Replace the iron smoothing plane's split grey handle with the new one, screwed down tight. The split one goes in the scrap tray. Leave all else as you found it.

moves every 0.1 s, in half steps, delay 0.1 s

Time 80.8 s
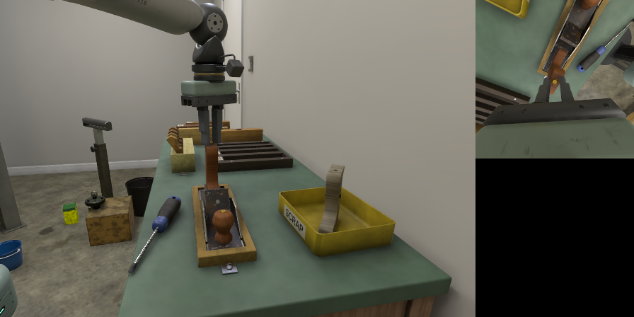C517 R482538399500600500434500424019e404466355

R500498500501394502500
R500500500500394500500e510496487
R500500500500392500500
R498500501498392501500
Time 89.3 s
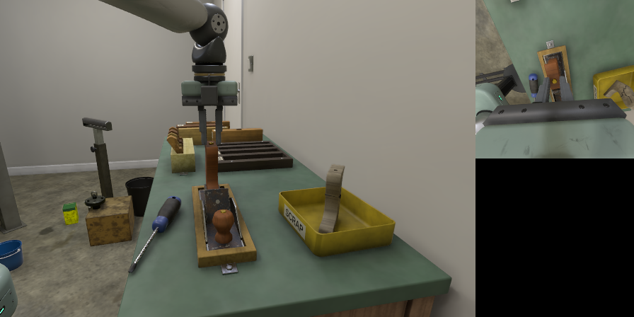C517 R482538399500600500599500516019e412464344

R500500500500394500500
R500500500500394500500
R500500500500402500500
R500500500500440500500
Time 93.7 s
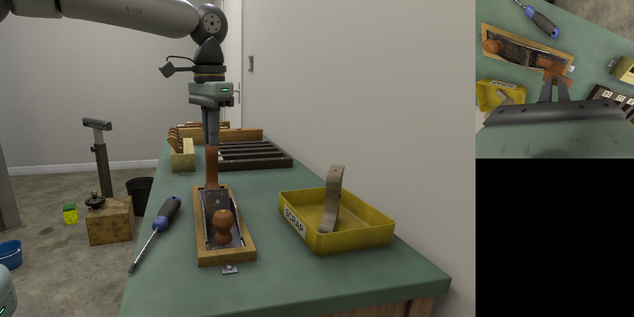C517 R482538399500600500442500582024e398472366

hold
R500500500500476500500
R500498500500432500500
R502496499500402500500
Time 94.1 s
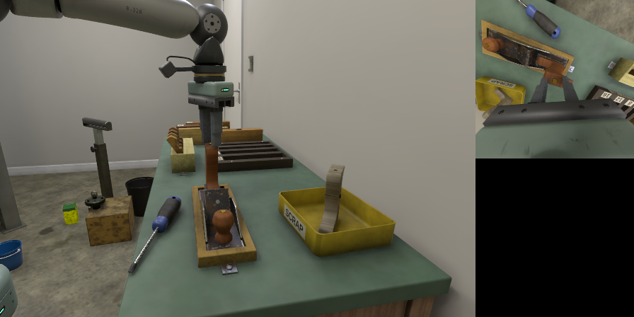C517 R482538399500600500436500577030e399472365

R502496499500394500500
R500496500500394500500
R500496500500394500500
R500496500500394500500e511490481
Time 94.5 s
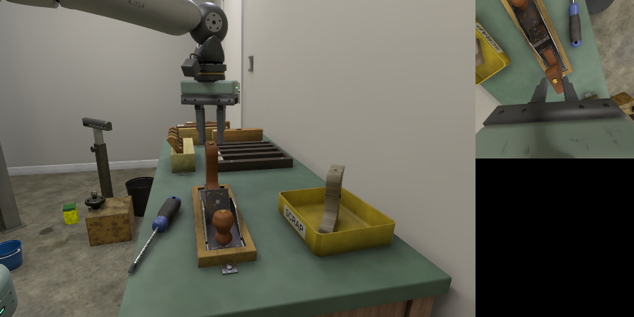C517 R482538399500600500400500509030e402468359

R500496500500392500500
R498496501500392500500
R500496500500394500500
R500498500498394501500
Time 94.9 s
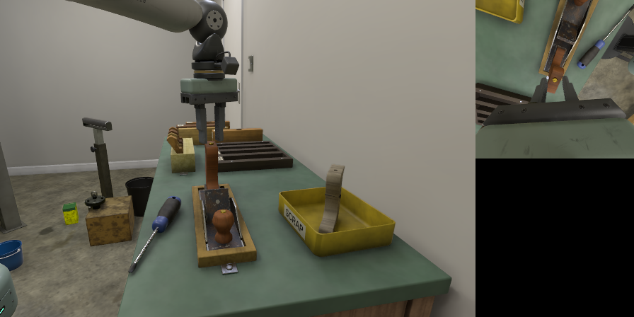C517 R482537399500600500426500433030e404466354

R500496500500392500500
R500496500500392500500e509496485
R500496500500394500500
R500498500500394500500
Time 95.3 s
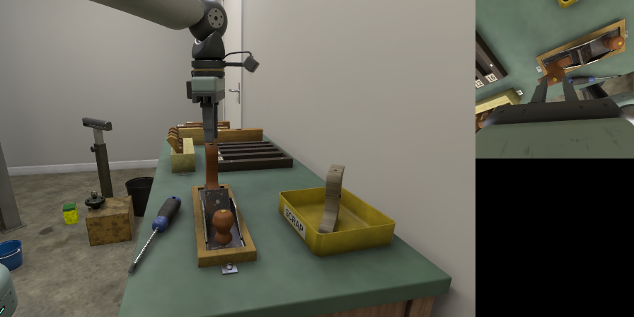C517 R482536399500600500500500400030e407465350

R499496498500392500500
R500494500497416503500
R500492500495458504500
R493490495489482506516
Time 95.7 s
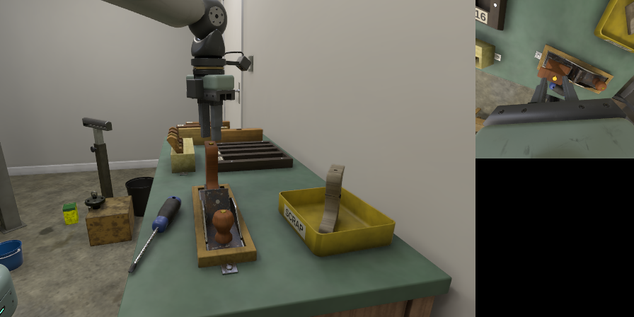C517 R482535399500600499568499427030e409464347

R482484487482486507500
R470488478476482509500
R455496469475478510500
R448500467473478511500
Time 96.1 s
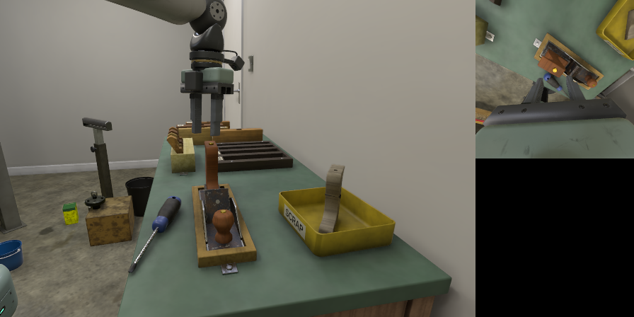C517 R478532396496599487578495438046e410465349

R446500464472478513500
R448502464472478513500
R448500464473478511500e475494504
R454504468473478511500
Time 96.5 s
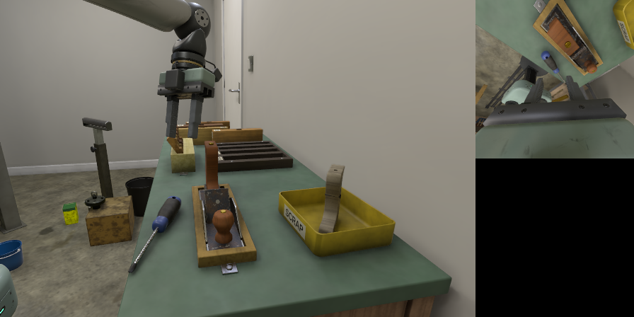C517 R467533388491593465588491454046e406464349

R463514473472478513500
R477532478472478513500
R489548486472478510500
R501558492472478510500
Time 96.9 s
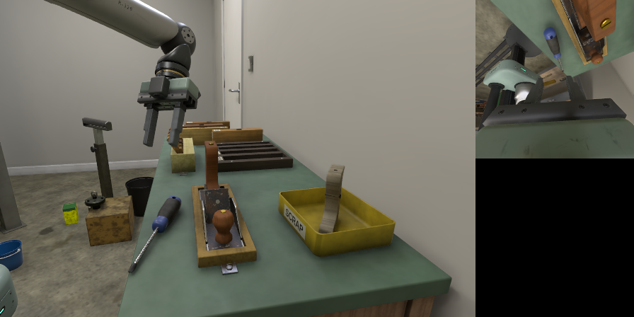C517 R458536382491583445596492472046e403464352

R509566495473478511500
R513568497474478513500
R513562497476480512500
R510550497481484508500
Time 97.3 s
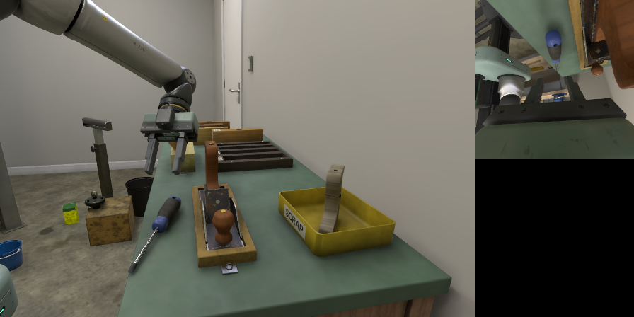C517 R460550380496569427599496491046e407472362

R506534498488488504500
R503518500494494502500
hold
hold
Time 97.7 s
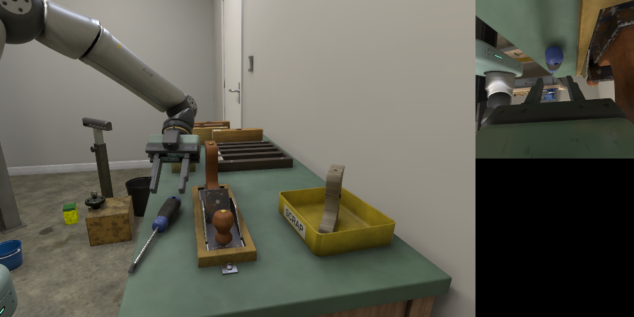C517 R461558380500560420600500500046e409478368

hold
R500512497
R501526494500498500500
R501538494
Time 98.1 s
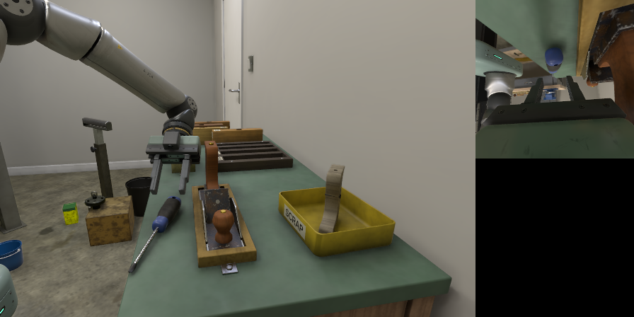C517 R461559380500560420600500500046e409479369

R501542494
R501538494
R499528496
R499516498
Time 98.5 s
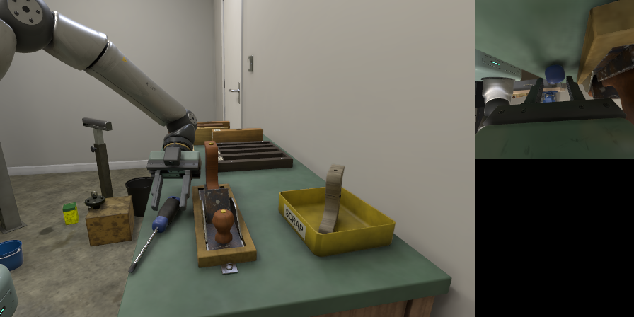C517 R462568379500560420600500501046e411481371

hold
hold
R500500500500500500460
R500500500500500500460
R500500500500500500460
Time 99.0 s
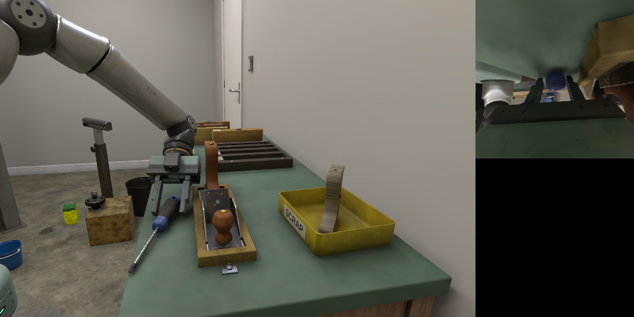C517 R461570378500560420600500501046e411482371

hold
R500498500500500500460
R500500500500500500490
R500500500500500500490
R500500500500500500490
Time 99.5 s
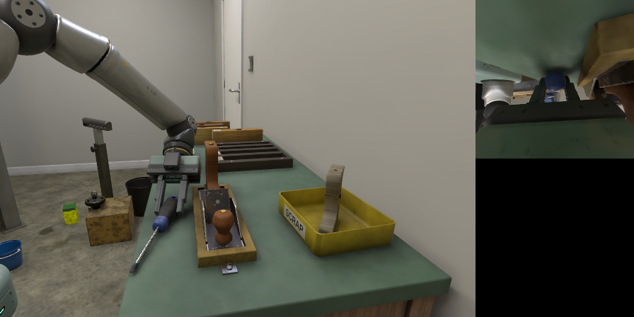C517 R461570378500560420600500501034e411482371

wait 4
R500500500500498500500
R500500500500496500500
R500500500500492500500
R501500502500488500500
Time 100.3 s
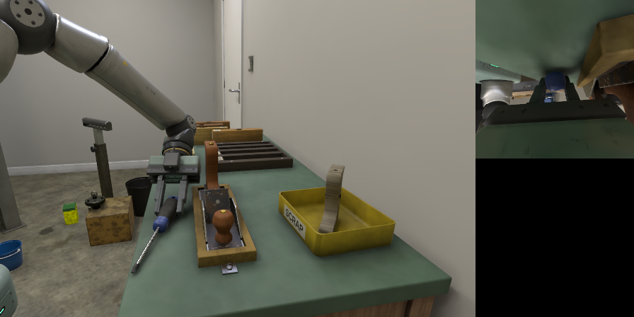C517 R461570378502560420600500502034e411482371

R501500502499490498500
R500500500499494498512e488498504
hold
hold
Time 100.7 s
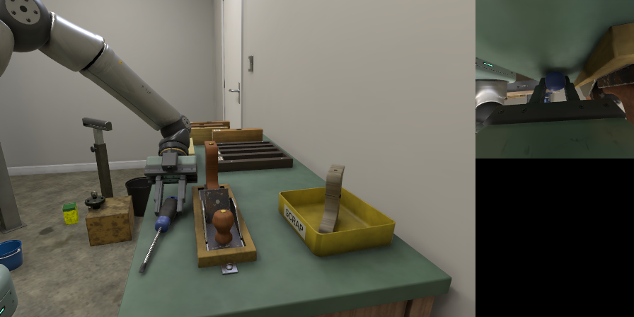C517 R462570378507560420600500509043e409481371

hold
hold
R500500500500502500500
R500500500500504500500
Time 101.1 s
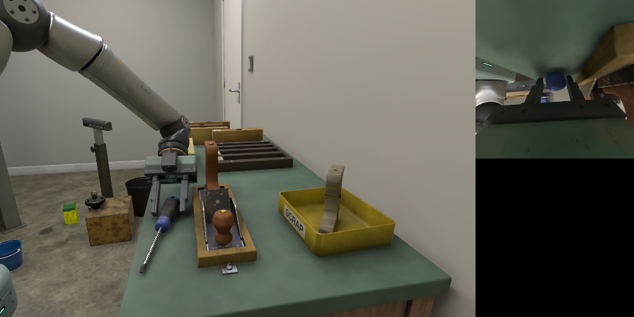C517 R462570378508560420600500509046e408481371

R500500500500508500500
R499500498500512500500
R499500498500510500500
R500500500500506500500
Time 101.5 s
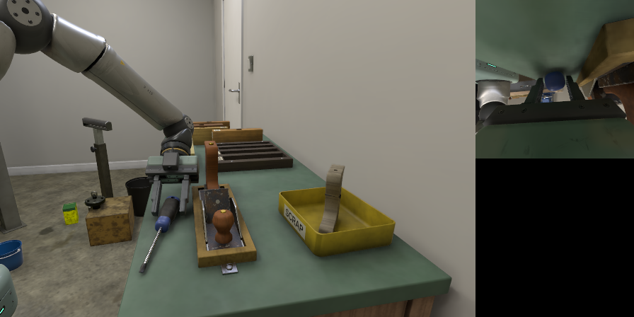C517 R461570378503560420600500503046e410482372

hold
hold
R500500500500500500460
R500500500500500500460
